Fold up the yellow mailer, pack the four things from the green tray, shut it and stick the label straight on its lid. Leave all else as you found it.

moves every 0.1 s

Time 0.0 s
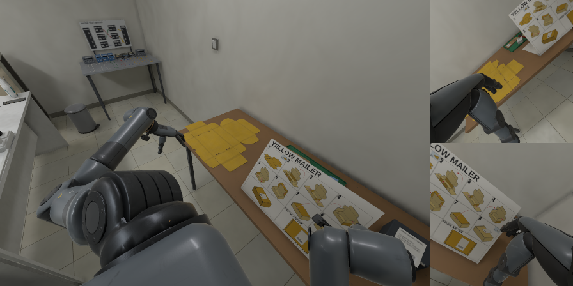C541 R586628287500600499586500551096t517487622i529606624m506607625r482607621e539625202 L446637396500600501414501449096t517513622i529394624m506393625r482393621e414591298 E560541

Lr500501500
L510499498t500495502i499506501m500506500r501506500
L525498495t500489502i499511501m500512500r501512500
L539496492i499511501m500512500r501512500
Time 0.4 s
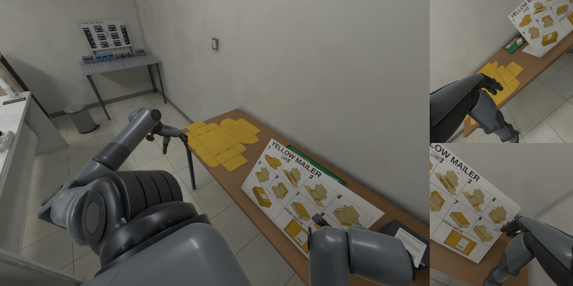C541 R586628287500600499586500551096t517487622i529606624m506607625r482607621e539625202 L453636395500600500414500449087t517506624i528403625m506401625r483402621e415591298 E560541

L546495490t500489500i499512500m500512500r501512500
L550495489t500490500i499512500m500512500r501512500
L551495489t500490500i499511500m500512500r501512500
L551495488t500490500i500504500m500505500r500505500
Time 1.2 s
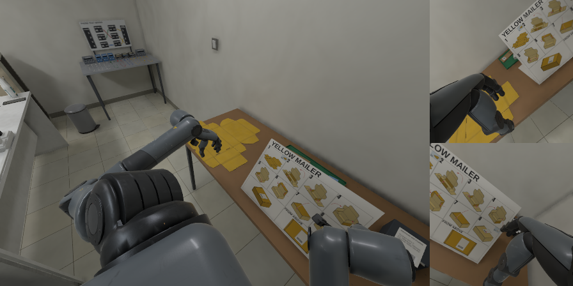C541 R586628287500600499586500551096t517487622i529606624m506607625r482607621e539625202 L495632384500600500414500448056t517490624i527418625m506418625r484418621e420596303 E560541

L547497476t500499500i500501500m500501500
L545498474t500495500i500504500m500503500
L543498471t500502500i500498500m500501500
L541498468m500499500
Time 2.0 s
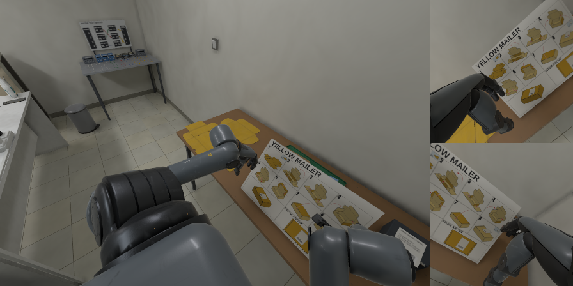C541 R586628287500600499586500551096t517487622i529606624m506607625r482607621e539625202 L531631357500600500414500448052t517487624i527419625m506419625r484418621e430604308 E560541

L533500463
L531500465
L528500468
L524500472
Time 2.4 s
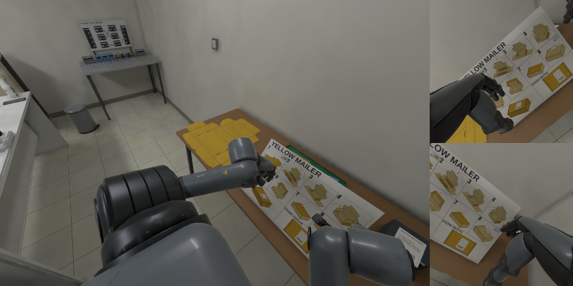C541 R586628287500600499586500551096t517487622i529606624m506607625r482607621e539625202 L544631343500600500414500449052t517487624i527419625m506419625r484418621e438608311 E560541

L521500477
L514500485
L506500494
hold
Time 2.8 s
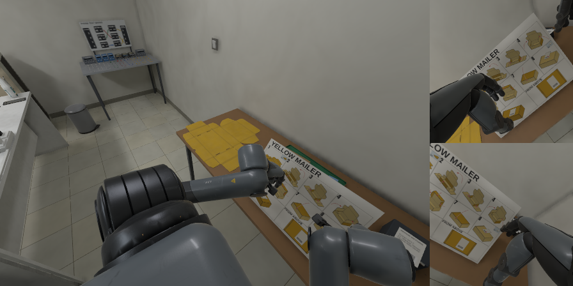C541 R586628287500600499586500551096t517487622i529606624m506607625r482607621e539625202 L549631337499600500414500449052t517487624i527419625m506419625r484418621e443611313 E560541

hold
E497500
E482502
E454505
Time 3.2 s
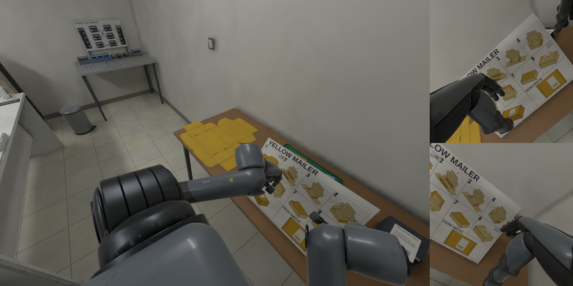C541 R584628291500600499584500555096t517487622i529606624m506607625r482607621e540625204 L545631339500600500416500446052t517487624i527419625m506419625r484418621e440611310 E557542

E421509
E389512
E366515
L500500499 E353516
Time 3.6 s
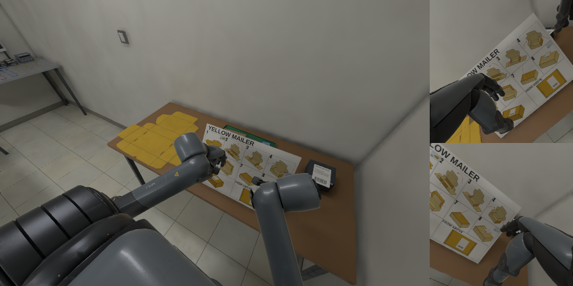C544 R547627323500600500550500587096t517487622i529606624m506607625r482607621e547624225 L490630348500600500450500414052t517487624i527419625m506419625r484418621e410609275 E531545

E354516
E366514
E390512
E424508
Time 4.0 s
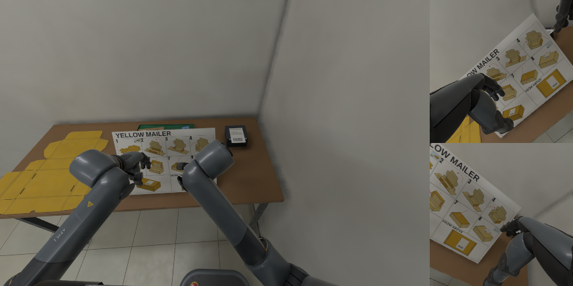C548 R491626334501600500497500600096t517487622i529606624m506607625r482607621e543622252 L429629326500600500503500400052t517487624i527419625m506419625r484418621e399608221 E499548

hold
hold
hold
hold
hold
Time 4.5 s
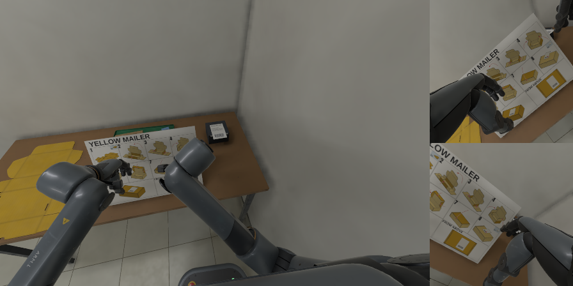C548 R481625333501600500487500599096t517487622i529606624m506607625r482607621e540622256 L420628319500600500513500401052t517487624i527419625m506419625r484418621e401608211 E493549

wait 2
B500500501
B500500505
B500500512
B500500520
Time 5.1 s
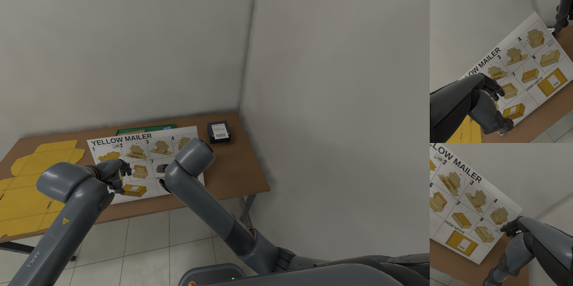C548 R481625333500600500487500599096t517487622i529606624m506607625r482607621e540622256 L420628318500600500513500401052t517487624i527419625m506419625r484418621e401608212 E493549

B500500527
L499500499 B500500533
B500500539
B500500545
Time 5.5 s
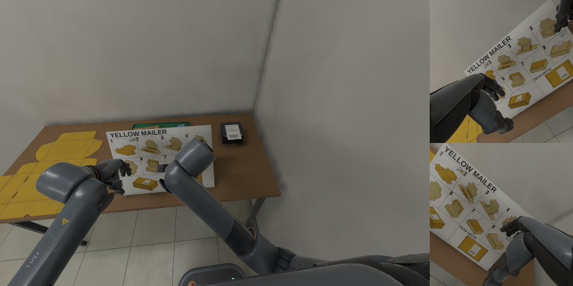C548 R481625333501600500487500599096t517487622i529606624m506607625r482607621e541622255 L420628318500600500513500401052t517487624i527419625m506419625r484418621e401608213 E493549

R499500500 B500500551
B500500556
L499500500 B500500561
L499500500500499500500 B500500565
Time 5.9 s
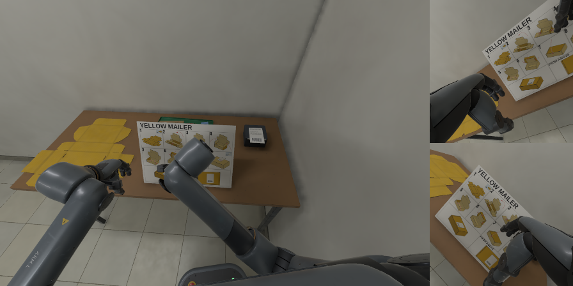C548 R481625333501600500487500599096t517487622i529606624m506607625r482607621e541622255 L420628318500600500513500401052t517487624i527419625m506419625r484418621e401608214 E493549

R500499499 B500500570
L500499499 B500500573
B500500577
B500500580
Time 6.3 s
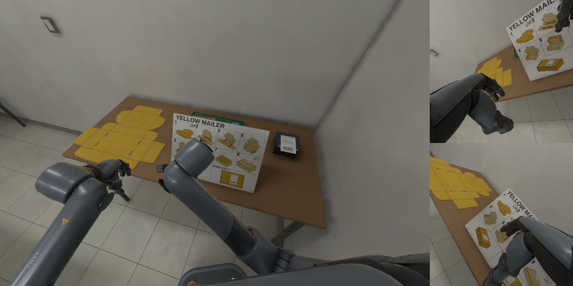C548 R481625333501600500487500599096t517487622i529606624m506607625r482607621e541622255 L420628318500600500514500401052t517487624i527419625m506419625r484418621e401608214 E493549

B500500584
R499500500 B500500585
B500500586
B500500587
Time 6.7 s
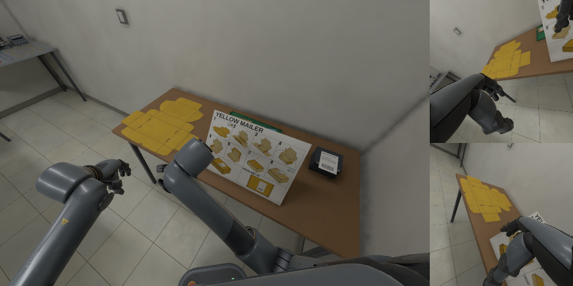C548 R480625333501600500487500599096t517487622i529606624m506607625r482607621e541622255 L420628318500600500514500401052t517487624i527419625m506419625r484418621e401608214 E493549

B500500588
B500500587
B500500586
B500500585
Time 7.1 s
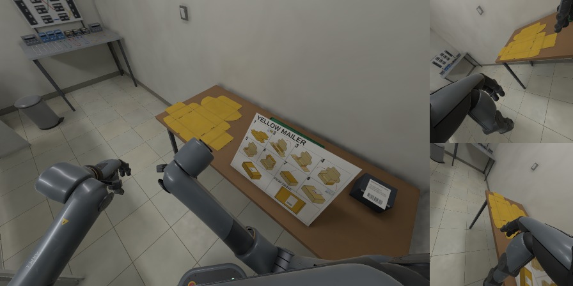C548 R480625333501600500487500599096t517487622i529606624m506607625r482607621e541622255 L420628318500600500514500401052t517487624i527419625m506419625r484418621e401608214 E493549

B500500583
B500500580
B500500577
R501500500 B500500574
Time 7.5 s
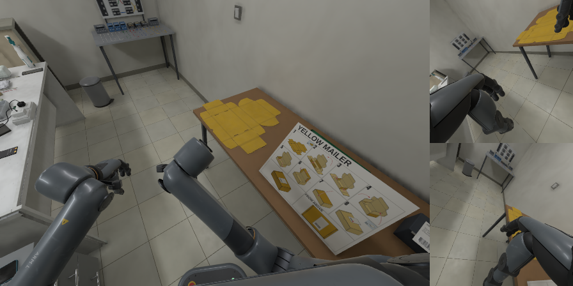C548 R480625333501600500487500599096t517487622i529606624m506607625r482607621e541622255 L420628318500600500514500401052t517487624i527419625m506419625r484418621e401608214 E493549

B500500570
B500500565
B500500560
B500500555
